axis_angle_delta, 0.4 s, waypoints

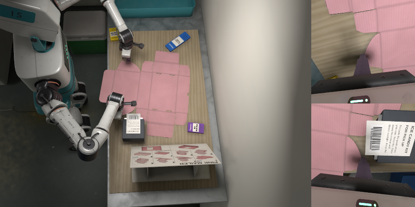R 345 -275 32, -1 -1 -100, -30 -95 2, 0. L 457 78 31, 1 1 -100, -30 -96 -2, 0. Base. Camera 380 -797 1616, 11 33 -94, 98 -20 4

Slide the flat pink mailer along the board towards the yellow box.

right position: -1.0 -1.1 0.1; rotation: 0.16 -0.04 0.99 5.7
left position: -4.6 -0.9 0.2; rotation: -0.18 0.07 0.98 5.4
base: 0.0 0.0 0.0
